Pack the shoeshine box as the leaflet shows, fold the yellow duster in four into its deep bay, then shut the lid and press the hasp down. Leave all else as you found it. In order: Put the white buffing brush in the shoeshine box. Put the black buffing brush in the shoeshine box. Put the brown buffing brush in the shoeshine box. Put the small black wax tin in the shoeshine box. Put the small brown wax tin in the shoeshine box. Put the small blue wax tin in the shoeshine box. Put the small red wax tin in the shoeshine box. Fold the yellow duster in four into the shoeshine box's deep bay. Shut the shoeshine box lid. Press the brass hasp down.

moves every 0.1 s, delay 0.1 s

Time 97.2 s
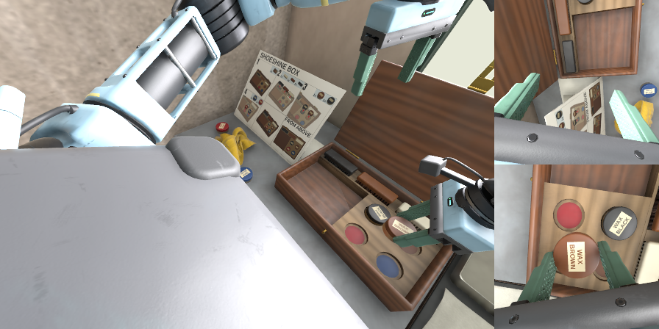C549 R583593286480597512556501583052e604545203 L564542335513599503404513475088e487517348 E555550

R542516502
R526518501501499499500
R511517501
R503511500
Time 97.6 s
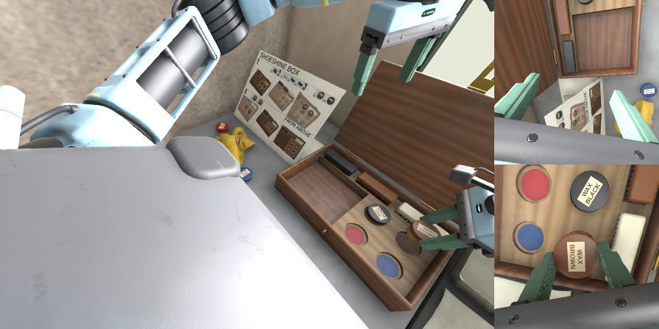C549 R598600287479597513554500584052e604548203 L564542335513599503404513475088e487517348 E555550

R500504500500500500500
hold
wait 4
R500499501
hold
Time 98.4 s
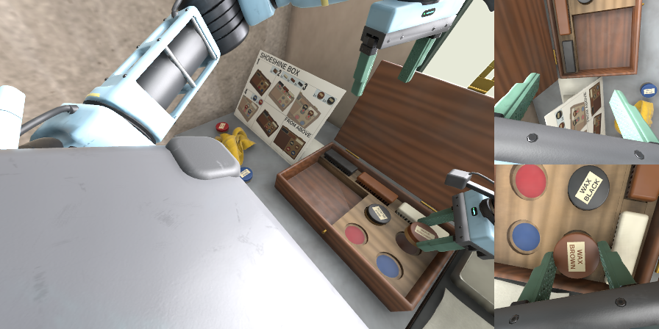C549 R598601287480597513554500584052e604549203 L564542335513599503404513475088e487517348 E555550

hold
hold
R500507498500501500500
R500513496
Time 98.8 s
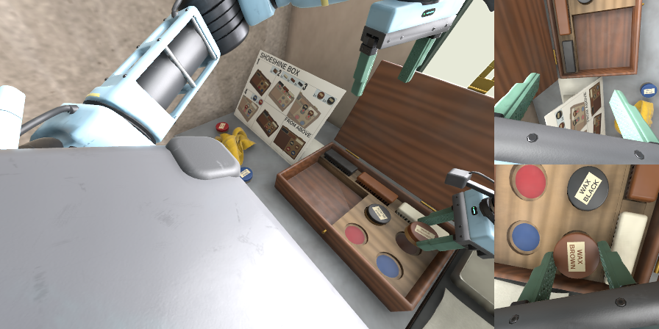C549 R598601287480597513554500584052e604549203 L564542335513599503404513475088e487517348 E555550

R500515496500501500500
R501513498
R500511500
R500509500
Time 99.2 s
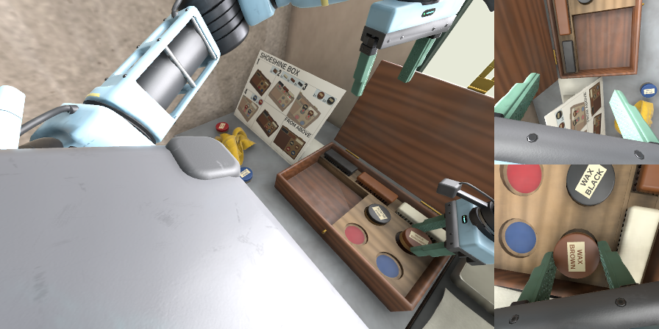C549 R599608286480597513555500583052e604552201 L564542335513599503404513475088e487517348 E555550

R500508500
R500506500
R500503500
R500501500500500500510
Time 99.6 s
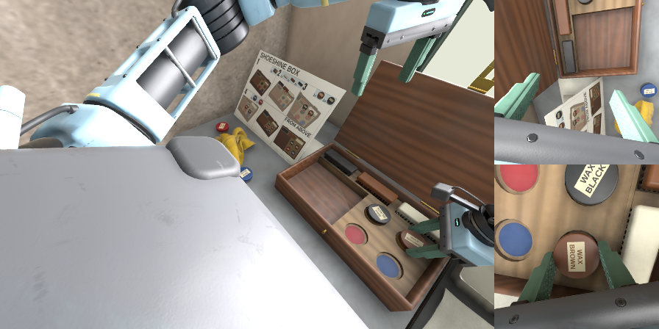C549 R598611286480597513555500584052e604554202 L564542335513599503404513475088e487517348 E555550

R500501500500500500509
hold
R500500500
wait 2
E491500
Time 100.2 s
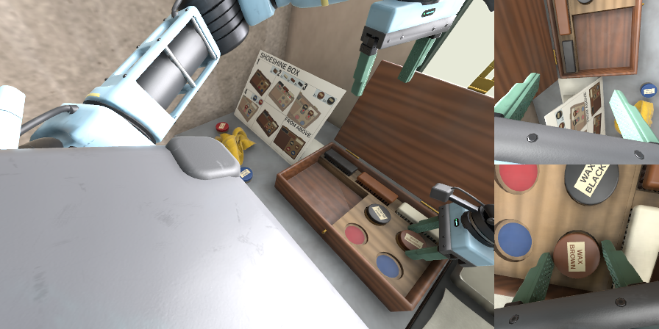C549 R598611286480597513555500584061e604554202 L564542335513599503404513475088e487517348 E555550

E468500
E436501
E407501
E393501
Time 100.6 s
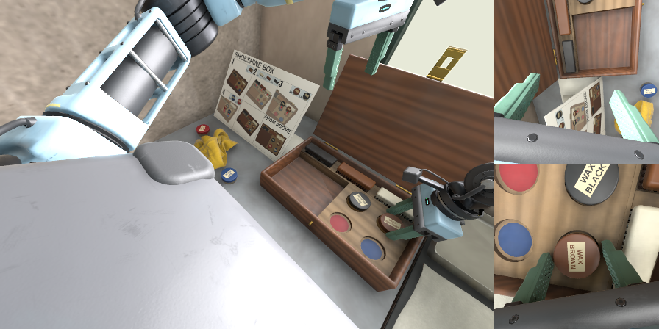C550 R591611297478597511545500589061e606554214 L552542342512599505408513464088e474517346 E548550

E399500
E424500
hold
hold
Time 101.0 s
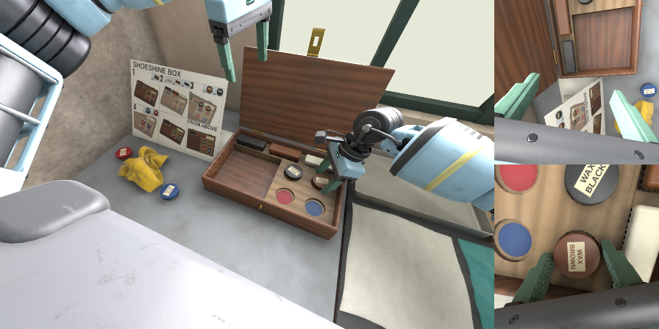C550 R556611329476597501504500600061e604554259 L501542353509599509431513429088e428517324 E524550

hold
hold
hold
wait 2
R500492500 L495506497500500500490
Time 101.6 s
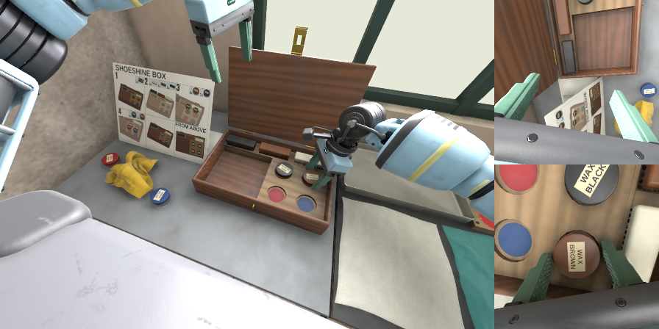C550 R549611332476597499497500600061e602554266 L493542353508599510436513424088e422517319 E520550

R501482500 L489513494
R504472499 L480521490499501501500
R509465497 L474528486499502501500
R519461493 L470533484498502501500e464517492
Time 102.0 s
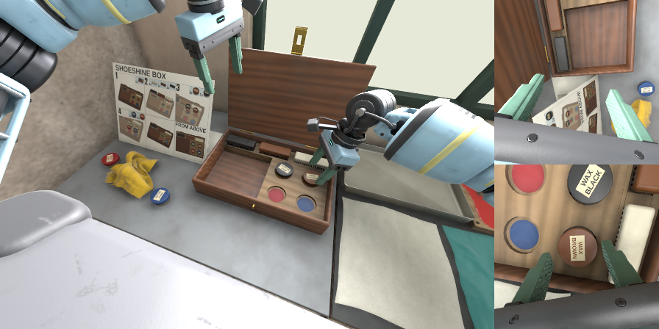C550 R551602331476597499497500600061e603551265 L487549349508599509435512425078e416520319 E520550

R529462489 L468534483498502502500e464515489
R534463488 L467534482498503502500
R534464488 L467534482498503502500
R531463489 L466533483499502502500
